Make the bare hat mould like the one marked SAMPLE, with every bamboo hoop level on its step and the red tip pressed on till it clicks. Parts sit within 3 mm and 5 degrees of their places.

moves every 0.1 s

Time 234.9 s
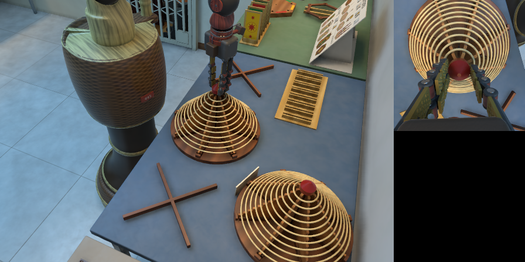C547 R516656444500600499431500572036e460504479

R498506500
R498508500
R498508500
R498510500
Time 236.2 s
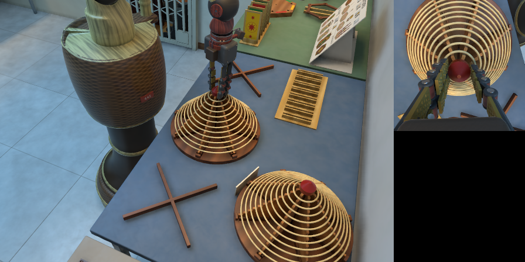C547 R516659444499600499431500572036e463506478

hold
hold
hold
R499498500500500499514
hold
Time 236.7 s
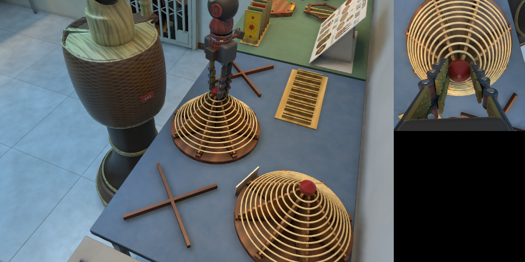C547 R516659444500600499431500572036e462506478

hold
hold
hold
hold
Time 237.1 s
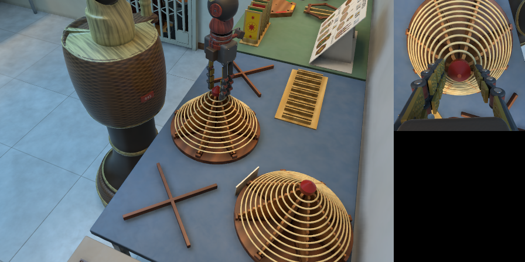C547 R516659444500600499431501572050e462506478

R498497500501500500540
R498488501500500500540
R498478501500500500540
R496470503500500500540
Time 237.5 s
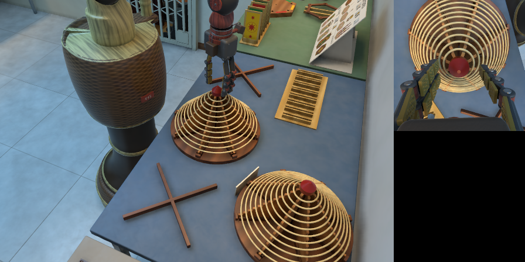C547 R516654444500600499431500572073e459504479

R492466504500500500540
R487461508500500500540
R481460511501500500540
R481466511501500500539
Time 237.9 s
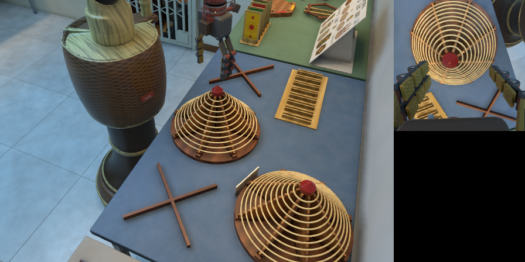C547 R510638448501600499431501572104e447497487

R484476509
R491488505
hold
hold
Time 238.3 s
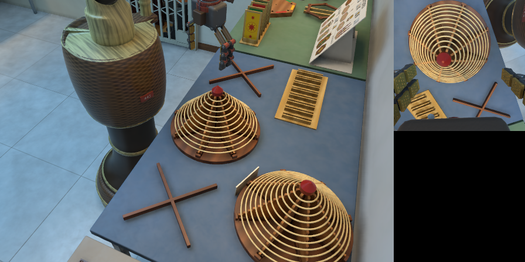C547 R508634449500600500431500572132e441495491

hold
R498498500
hold
R497497500
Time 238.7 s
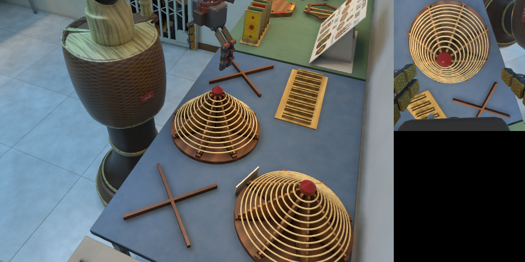C547 R508634449500600500431500572132e441495491

hold
R498498500
hold
hold
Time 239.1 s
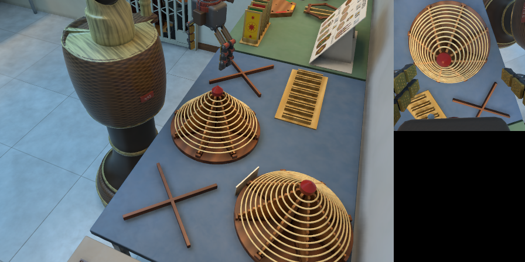C547 R507634449500600500431500572132e441495491

hold
hold
hold
hold
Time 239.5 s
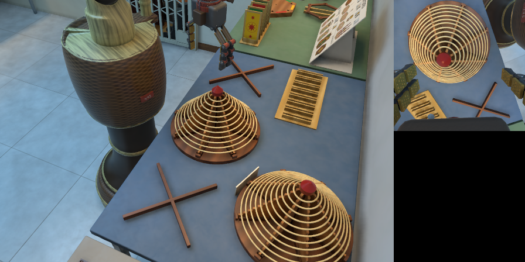C547 R507634449500600500431500572132e441495491

done
